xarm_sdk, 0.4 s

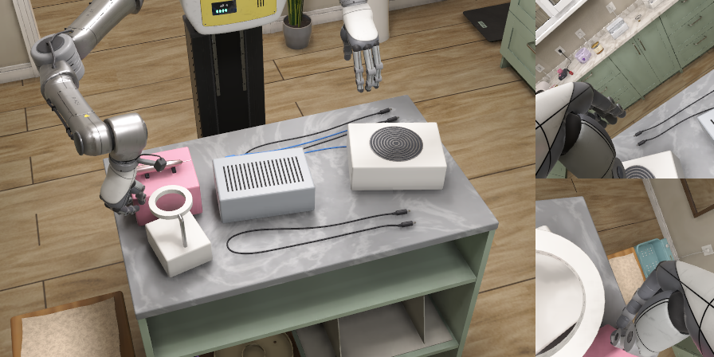R 661 -398 100, -38 35 -86, 38 -79 -48, 0, tips 17 40 134, 18 60 135, 6 47 80, -11 43 72. L 614 142 318, 0 0 -100, -100 0 0, 104, tips 9 10 133, 25 -112 135, 7 -113 135, -11 -113 131. Base. Camera 1920 -431 1338, -70 19 -69, 29 96 -3
right.set_servo_cartesian([661.1, -397.8, 99.7, -150.6, 9.6, 31.1])
right.set_gripper_position(0)
right.move_thumb(16.7, 39.8, 134.5)
right.move_index(17.6, 59.9, 135.3)
right.move_middle(6.4, 47.3, 79.8)
right.move_ring(-10.6, 43.5, 71.9)
left.set_servo_cartesian([614.4, 142.3, 318.2, 179.9, 0.1, -89.9])
left.set_gripper_position(850)
left.move_thumb(8.8, 9.9, 133.1)
left.move_index(24.9, -112.5, 134.8)
left.move_middle(6.5, -112.5, 135.3)
left.move_ring(-11.3, -113.2, 131.3)
base.move(0.0, 0.0, 0.0)

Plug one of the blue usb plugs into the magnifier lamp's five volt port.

right.set_servo_cartesian([652.1, -397.6, 55.2, -150.9, 9.4, 30.6])
right.set_gripper_position(1)
right.move_thumb(17.0, 40.5, 134.8)
right.move_index(17.5, 60.3, 135.3)
right.move_middle(6.3, 47.3, 80.2)
right.move_ring(-10.7, 43.3, 71.7)
left.set_servo_cartesian([614.7, 142.1, 318.1, 179.9, 0.0, -89.9])
base.move(0.0, -0.1, 0.0)
